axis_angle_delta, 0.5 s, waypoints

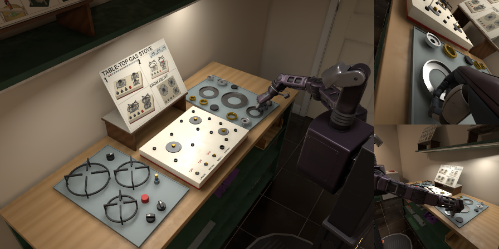R 570 -334 808, 0 1 -100, 46 89 1, 0, tips 14 33 90, 16 44 91, 5 37 55, -8 34 50, -18 33 45. Base. Camera -245 882 1873, 59 -50 -64, -64 -76 0

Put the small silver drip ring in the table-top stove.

position: -0.2 1.0 4.7; rotation: -0.60 -0.39 0.70 0.7; thumb: 0.1 0.3 -0.2; index: 0.1 -0.3 -0.2; middle: 0.0 0.1 -0.3; ring: 0.0 0.1 -0.2; little: 0.0 0.2 -0.2
base: 0.0 0.0 0.0
